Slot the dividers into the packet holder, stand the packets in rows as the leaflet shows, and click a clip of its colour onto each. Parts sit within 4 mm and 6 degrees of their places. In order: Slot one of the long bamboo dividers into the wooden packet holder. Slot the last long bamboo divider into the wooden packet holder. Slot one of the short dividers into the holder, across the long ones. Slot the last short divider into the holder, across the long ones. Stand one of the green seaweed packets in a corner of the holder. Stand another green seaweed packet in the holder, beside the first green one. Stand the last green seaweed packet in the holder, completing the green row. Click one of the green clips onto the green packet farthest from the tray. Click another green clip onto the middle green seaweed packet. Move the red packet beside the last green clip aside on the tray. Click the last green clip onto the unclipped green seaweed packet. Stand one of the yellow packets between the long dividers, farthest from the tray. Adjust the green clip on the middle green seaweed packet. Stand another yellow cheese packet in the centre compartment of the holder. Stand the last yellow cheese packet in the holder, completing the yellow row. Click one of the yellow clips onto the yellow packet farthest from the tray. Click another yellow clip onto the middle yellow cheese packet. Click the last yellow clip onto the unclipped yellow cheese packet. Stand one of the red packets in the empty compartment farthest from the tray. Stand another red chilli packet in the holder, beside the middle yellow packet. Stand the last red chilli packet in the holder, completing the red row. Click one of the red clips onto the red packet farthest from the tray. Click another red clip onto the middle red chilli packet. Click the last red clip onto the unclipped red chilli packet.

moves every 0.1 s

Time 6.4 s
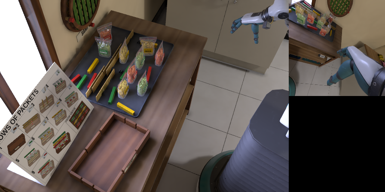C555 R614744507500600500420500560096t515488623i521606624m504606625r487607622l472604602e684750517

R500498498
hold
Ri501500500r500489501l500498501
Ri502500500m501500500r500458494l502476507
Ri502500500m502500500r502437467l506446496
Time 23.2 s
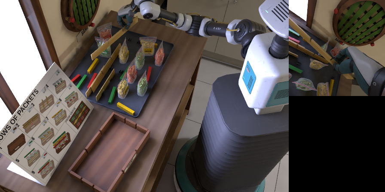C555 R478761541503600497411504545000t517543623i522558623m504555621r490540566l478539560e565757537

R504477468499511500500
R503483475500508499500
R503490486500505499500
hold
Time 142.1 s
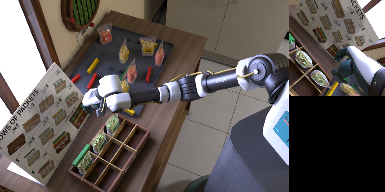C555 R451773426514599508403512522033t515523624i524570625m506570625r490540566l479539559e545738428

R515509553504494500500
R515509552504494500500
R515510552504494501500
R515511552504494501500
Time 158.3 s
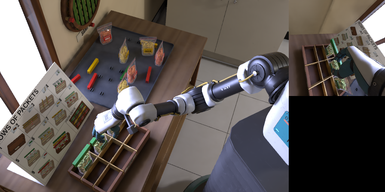C555 R466762388503600500403503477031t516524624i523570626m506569625r490540566l479539559e555747420

B500498497
B500491487
B499482473
B499472459
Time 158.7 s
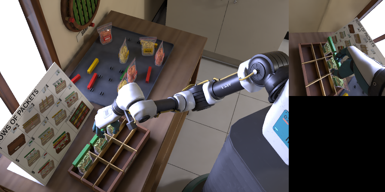C555 R465761395503600501402503481031t516524624i523570626m506569625r490540566l479539559e555747426

R500500504 B498464447
B497457438
B496454431
B496452429
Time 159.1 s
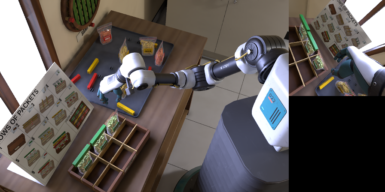C555 R467762437504600500400504498031t516524624i523570626m506569625r490540566l479539559e561747451

B497453430
B497456435
B497461442
B498469453
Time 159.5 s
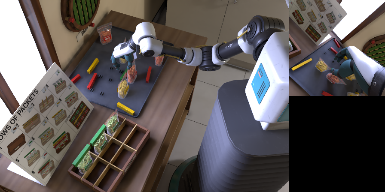C555 R476762477503600499401504514031t515524624i523570626m506569625r490540566l479539559e573747476

B499477465
B499487480
hold
hold
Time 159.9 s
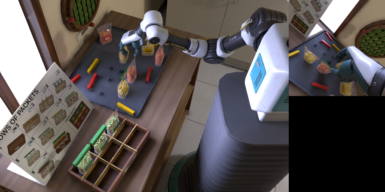C555 R484762496503600498403503523031t515524624i523570626m506569625r490540566l479539559e578747484

hold
hold
hold
hold
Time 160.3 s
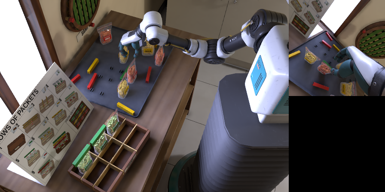C555 R484762495503600499403504523031t515524624i523570626m506569625r490540566l479539559e578747485

hold
hold
hold
R503506500500501500500
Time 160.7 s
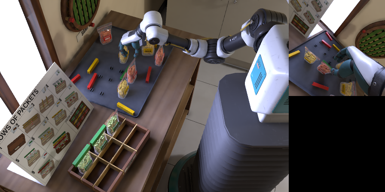C555 R484762496503600499403504523031t515524624i523570626m506569625r490540566l479539559e578747485

R505515501
R505520501
R502517500
R501511499
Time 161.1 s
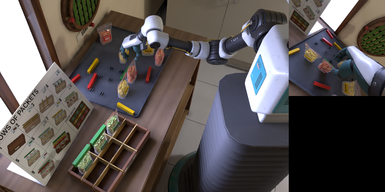C555 R485769496504600498403504524031t515524624i523570626m506569625r490540566l479539559e582749484

hold
hold
hold
R500506500501499501500
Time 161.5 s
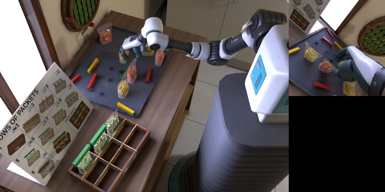C555 R485770496503600499403504524031t515524624i523570626m506569625r490540566l479539559e582749484

R500513500
R501517500501499500500
R501515499
R501514499
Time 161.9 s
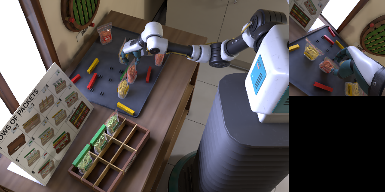C555 R485777497503600500403503522031t515524624i523570626m506569625r490540566l479539559e584750482

R501512499
R501507499
hold
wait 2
Rt499508501i499496501m498496501
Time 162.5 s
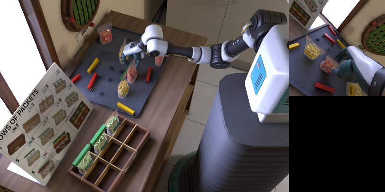C555 R485780497503600500403503522031t515524624i523570626m506569625r490540566l479539559e585751481

Rt500511499i499492498m498492497
Rt501513499i499492498m498492497
Rt502514498i499492498m500492497
Rt502513497i499492497m500493497
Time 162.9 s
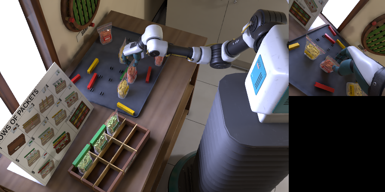C555 R485780497503600500403503522008t516537624i522561624m504560622r490540566l479539559e585751481

Rt502511497i499492497m500493497
Rt501509497i499492497m500493497
Rt502514495i499492496
Rt501515494i499492497m501495498
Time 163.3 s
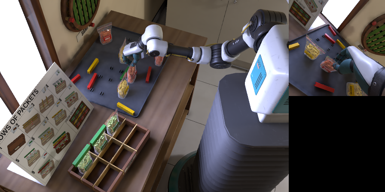C555 R485780497503600500403503522000t517543623i521557623m504555620r490540566l479539559e585751481

Rt501517493
Rt501519491
Rt501519490
Rt500519490
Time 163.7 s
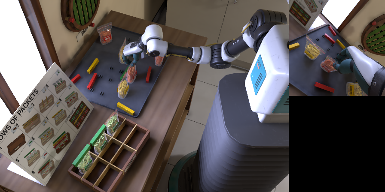C555 R485780497503600500403503522000t517545622i521558623m505555621r490540566l479539559e585751481

R500493499
R500484499
R500471499
R500460499
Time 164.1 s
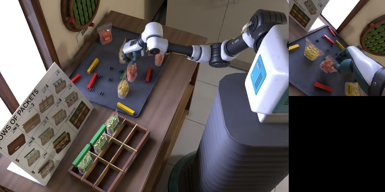C555 R485775497503600500403503522000t517545622i521558623m505555621r490540566l479539559e584750483

R500452499
R500447499
R499445501
R496445505
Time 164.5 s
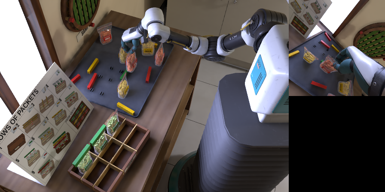C555 R485755497503600500403503523000t517545622i521558623m505556621r490540566l479539559e577745488

R489454515500499500500
R480466528500499501500
R474482539500499502500
R471493543
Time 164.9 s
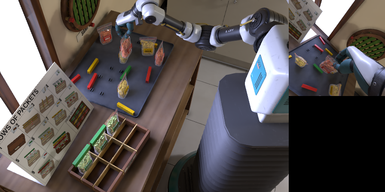C555 R478741507502600500402502521000t517545622i521558623m505556621r490540566l479539559e568735496

R470501544500499502500
R470504543500499503500
R471509542
R473517540501499503500
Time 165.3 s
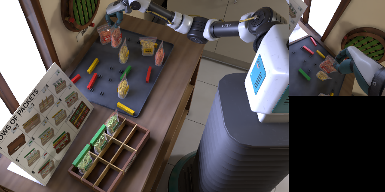C555 R467743523500600499402500520000t517545622i521558623m505556621r490540566l479539559e559727497

R478529531
R486541521
R493548510
R498549504
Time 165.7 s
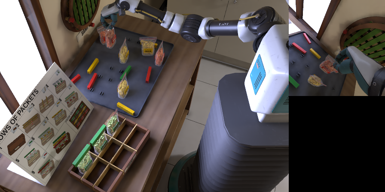C555 R459758536498600499402499519000t517545622i521558623m505556621r490540566l479539559e553723495

R501543499
R502536498
R502522498
R501509498
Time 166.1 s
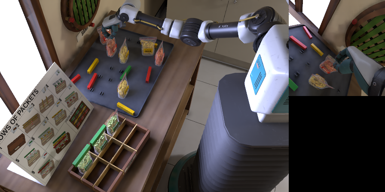C555 R458774536498600499402498519000t517545622i521558623m505556621r490540566l479539559e552725492

hold
hold
R502498499
hold
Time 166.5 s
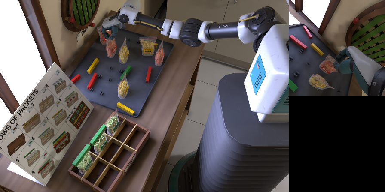C555 R458774536498600500402498519000t517545622i521558623m505556621r490540566l479539559e552725491

hold
R502497499
hold
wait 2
R503503498501501501500
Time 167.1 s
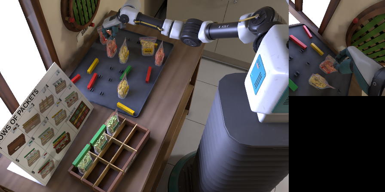C555 R459774536498600500402498519000t517545622i521558623m505556621r490540566l479539559e553726492

R504509498501502501500
R503512498
R502509499
R501507499
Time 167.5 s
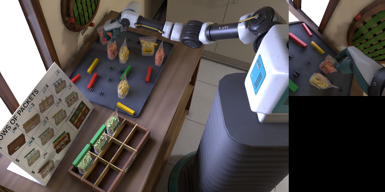C555 R459779536497600500402497521000t517545622i521558623m505556621r490540566l479539559e553727491

R501506498
hold
hold
R502499499500501500500
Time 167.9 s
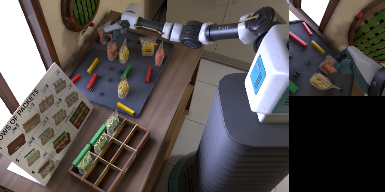C555 R459781536497600500402497521000t517545622i521559623m505556621r490540566l479539559e553727490

hold
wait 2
Rt499502499i500495498m500497499
Rt500499500i500499500m500499500
Rt500498500i500502500m500502500
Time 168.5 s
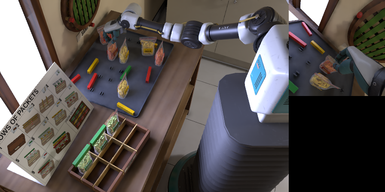C555 R459781536497600500402497522000t517543623i521559623m505555621r490540566l479539559e553727490

Rt500497500i500505501m500505501
Rt499485501i500513501m500513502
Rt498482501i501514501m501514503
Rt498486501i502508501m501508502
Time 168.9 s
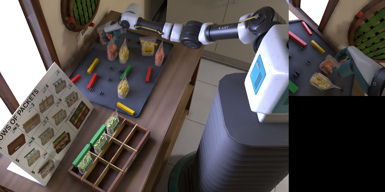C555 R459781536497600500402497522027t516528623i522572625m505569624r490540566l479539559e553727490

Rt499493501i502500501m501503502
Rt499497501
hold
Rt500499500
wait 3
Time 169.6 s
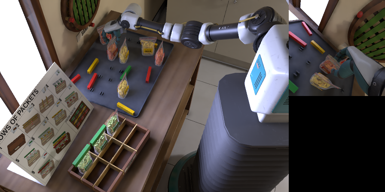C555 R459781536497600500402497522032t515523624i523570625m506570625r490540566l479539559e553727490

R502491498
R502480498
R504472493
R508471482500501499500
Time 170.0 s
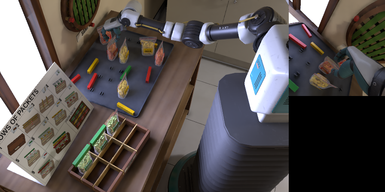C555 R459775535497600500402497522032t515523624i523570625m506570625r490540566l479539559e555728491

R514480469499503498500
R519492457499504497500
R521503451499504496500
R522507448498504495500
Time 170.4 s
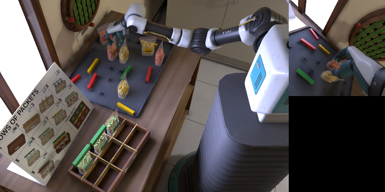C555 R466771520500600500404500526032t515523624i523570625m506570625r490540566l479539559e564738489

R521512450498504495500
R519522455498504496500
R515532464499503497500
R510539477499502498500
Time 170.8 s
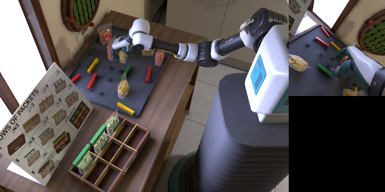C555 R473778504505600498405505531032t515523624i523570625m506570625r490540566l479539559e570747478

R506539488
R503534495
R501522498
hold
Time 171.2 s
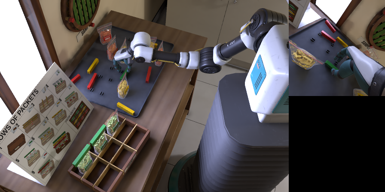C555 R475794499506600497406507532032t515523624i523570625m506570625r490540566l479539559e572749474

hold
hold
hold
R501506500
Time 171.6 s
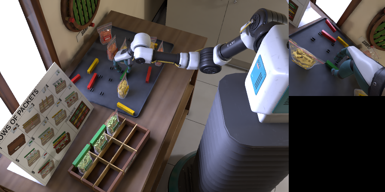C555 R475794499506600497406507532032t515523624i523570625m506570625r490540566l479539559e572750474

R500513500501501500500
R500517500
R500516499
R501515500500500500500
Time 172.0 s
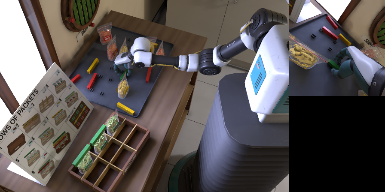C555 R474802500507600498406507533032t515523624i523570625m506570625r490540566l479539559e572750472

R501514499
R501507499
hold
R501498499
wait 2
